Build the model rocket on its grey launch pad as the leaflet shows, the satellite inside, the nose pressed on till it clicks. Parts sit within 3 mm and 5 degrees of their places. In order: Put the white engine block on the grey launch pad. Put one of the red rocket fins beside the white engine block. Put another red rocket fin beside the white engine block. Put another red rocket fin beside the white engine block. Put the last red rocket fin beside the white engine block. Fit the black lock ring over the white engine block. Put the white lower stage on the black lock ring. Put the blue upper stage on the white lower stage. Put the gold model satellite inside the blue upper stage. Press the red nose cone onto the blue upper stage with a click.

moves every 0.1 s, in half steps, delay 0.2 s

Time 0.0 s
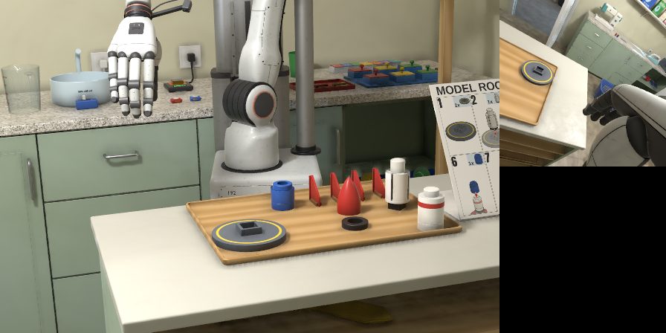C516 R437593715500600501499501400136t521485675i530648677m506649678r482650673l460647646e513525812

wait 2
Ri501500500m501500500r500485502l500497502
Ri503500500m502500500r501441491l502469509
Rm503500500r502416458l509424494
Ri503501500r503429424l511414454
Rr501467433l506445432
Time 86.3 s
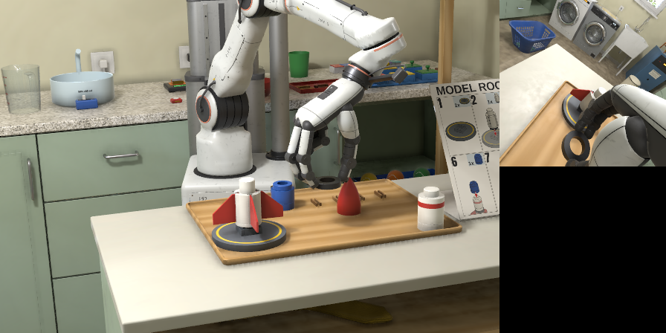C516 R528618646502600499405501469047t521532676i534601678m509600678r486559580l469559572e501535748

R410460483496492500500
R412460483496492500500
R416462484496494500500
R422472488498494500500
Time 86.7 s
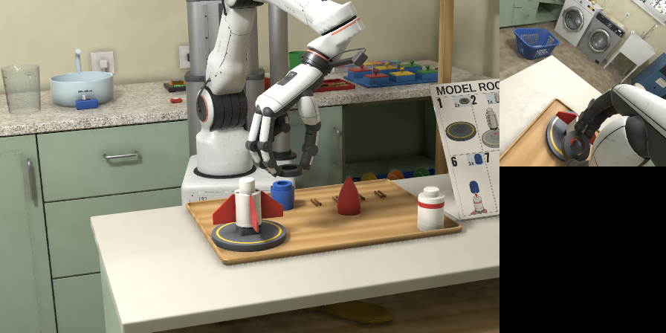C516 R508610641503600497407502463047t521532676i534601678m509600678r485560580l469559572e492530754

R433486489498494500500
R449504491496496500500
R474522497
R490524501
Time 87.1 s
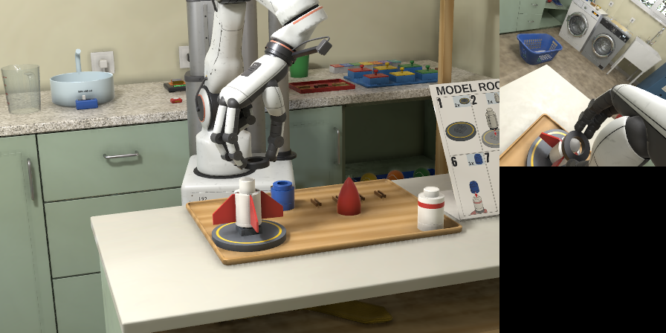C516 R494607638504600496409502459047t521532676i534601678m509600678r485560580l469559572e486528757

hold
R498500502
hold
hold
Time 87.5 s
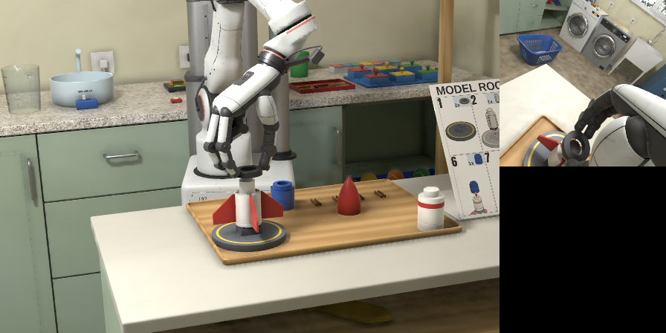C516 R493610638504600495409501459047t521532676i534601678m509600678r485560580l469559572e486528757

R496502502502500502500
R494506503504500504500
R496508500
R498508502
R498508502
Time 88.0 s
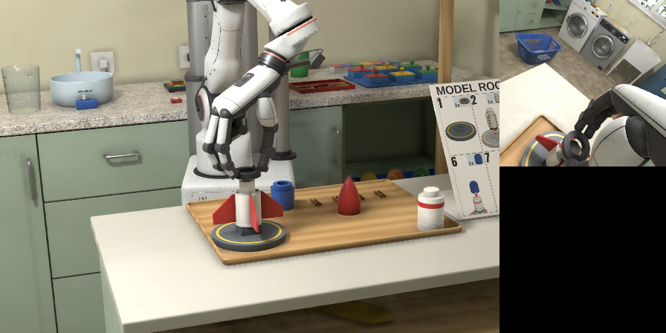C516 R492612638502600497409501459047t521532676i534601678m509600678r485560580l469559572e487529755

R498508502
R498512502
R498516502
R498518502
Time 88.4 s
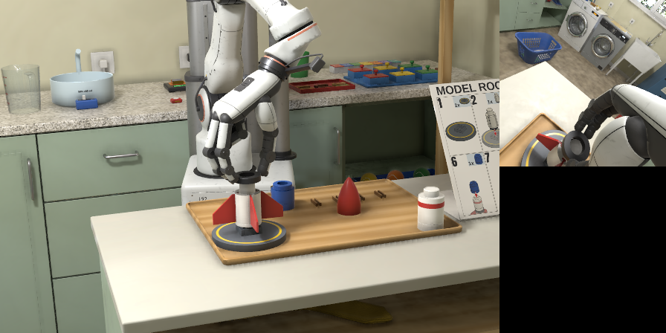C516 R492614638502600497409501459047t521532676i534601678m509600678r485560580l469559572e487529755

R498518502
R498516504
R498514504
R498508502
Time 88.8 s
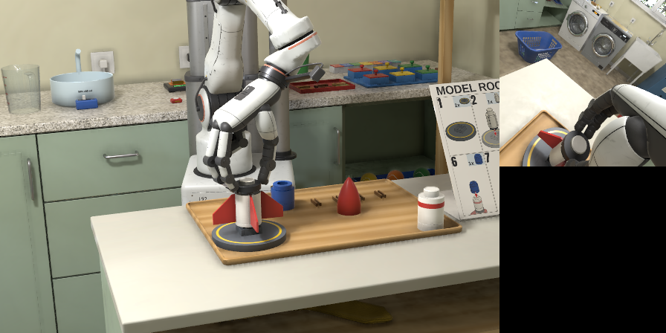C516 R492619639502600497409501459047t521532676i534601678m509600678r485560580l469559572e487529754

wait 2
R498500502t501506499i500497499m500497499
Rt500501500i500500501m500499500
R498498502t500499500i500501500m500501500
R498494502t500499500i500502500m500502500
R500478502t500498500i500502500m500503500
R504460502t500497500i500503500m500503500
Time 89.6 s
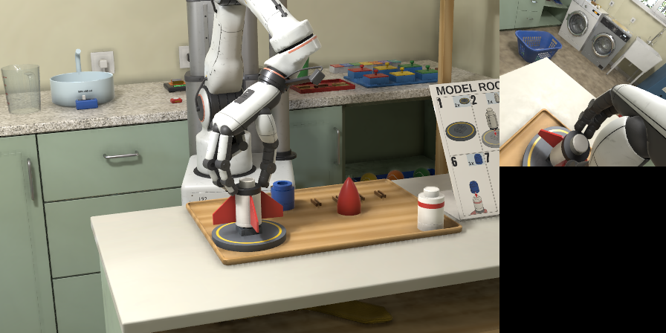C516 R492619639502600497409501459051t521530677i534603678m509601678r485560580l469559572e487529754

R522448504500498498500t500493500i500507500m500508500r500500504l501498504
R545450506500496500500r500498505l500498504
R571470507500496502500r501496506l501498508
R591494507502494500500r500498507l501498506
